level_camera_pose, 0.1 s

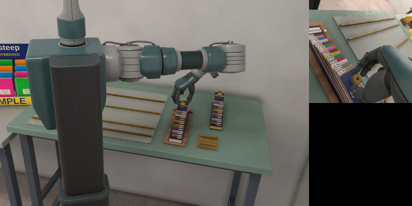R 158 683 1269, -1 100 1, -95 -1 -32, 25, tips 15 27 124, 23 67 125, 6 66 125, -10 40 66, -22 39 60. Base. Camera 768, 2 48 88, 100 -4 0
R539671567499600501405499468025t500500500i500500500m500500500r500500500l500500500 B500500500

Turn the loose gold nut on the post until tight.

R539671567499600501430500429025
